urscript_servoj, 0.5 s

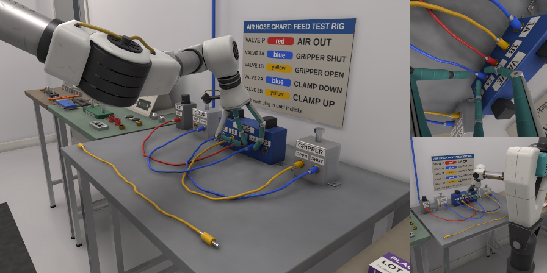R joints 46 49 -48 81 50 -74 37, 696 -466 896, 34 -9 -94, 91 -23 35, 35, tips 0 -27 168, 19 11 200, -20 11 199. Torso joints 448. Base. Camera -113 -937 1227, 75 58 -31, 61 -79 -1
servoj([0.8046, 0.8620, -0.8376, 1.4207, 0.8705, -1.2953, 0.6506])
rq_move(204)
set_thumb([0.000, -0.027, 0.168])
set_index([0.019, 0.011, 0.200])
set_middle([-0.020, 0.011, 0.199])
set_torso([0.448])
set_base([0.000, 0.000, 0.0000])

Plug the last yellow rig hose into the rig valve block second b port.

servoj([0.7757, 0.9499, -0.7875, 1.6042, 0.8690, -1.4064, 0.8057])
set_thumb([0.000, -0.027, 0.167])
set_middle([-0.020, 0.011, 0.200])
set_base([0.000, 0.000, 0.0002])
